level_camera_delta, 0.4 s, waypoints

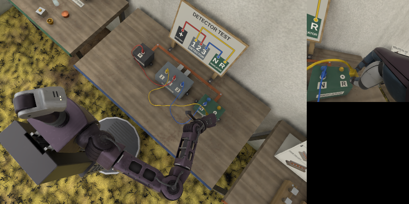R 300 988 202, 18 92 35, 94 -27 23, 4, tips 12 27 104, 14 49 105, 5 38 53, -8 36 47, -18 35 43. Base. Camera 1204, 1 96 27, 100 -1 0

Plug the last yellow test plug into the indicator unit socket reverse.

R558543525542525520496t501511497i501490497m500500500r500499501l500500500
